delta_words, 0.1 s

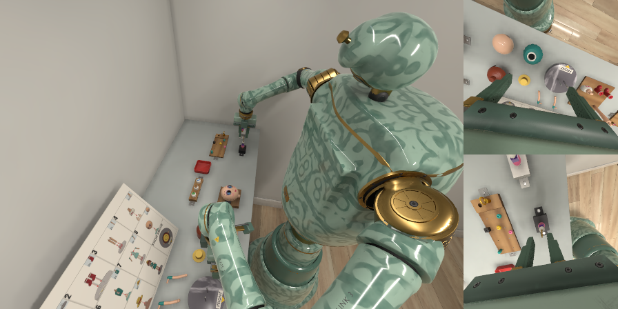R 99 709 883, 0 100 0, 99 0 -15, 26. L -10 669 252, 1 100 0, -1 0 -100, 110. Base. Camera 1675, 4 70 72, 100 -5 0

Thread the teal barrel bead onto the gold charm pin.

R left 35 up 11 near 7 tipaway 0 L left 1 B500500500
